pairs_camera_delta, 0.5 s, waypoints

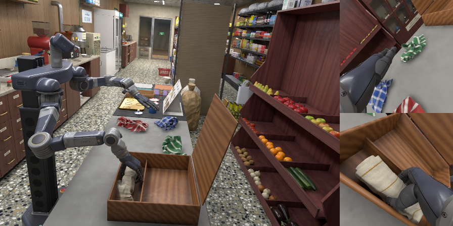R -195 314 1139, -22 93 30, 97 17 18, 53, tips 22 15 125, 19 84 126, 2 82 129, -13 79 122, -28 104 102. L -183 -5 1662, 8 96 28, -94 -2 34, 30, tips 55 -104 74, 27 -144 97, 4 -153 102, -18 -144 98, -40 -123 85. Base. Camera 745, 8 -94 -33

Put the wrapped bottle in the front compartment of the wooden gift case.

R: position x=-2 y=-5 z=-1 rotation rx=+0.8 ry=-0.5 rz=+1.2 grip=-15 thumb thumb_x=-3 thumb_y=+45 thumb_z=-16 index index_x=+1 index_y=-16 index_z=-2 middle middle_x=+2 middle_y=-29 middle_z=-8 ring ring_x=+1 ring_y=-5 ring_z=-1 little little_x=+0 little_y=-3 little_z=+2 | L: position x=+0 y=+0 z=-1 grip=+1 thumb thumb_x=+0 thumb_y=+0 thumb_z=+0 index index_x=+0 index_y=+0 index_z=+0 middle middle_x=+1 middle_y=+0 middle_z=-1 ring ring_x=+0 ring_y=+0 ring_z=+0 little little_x=+0 little_y=+0 little_z=+0 | base forward=+0 left=+0 turn_left=+0.0
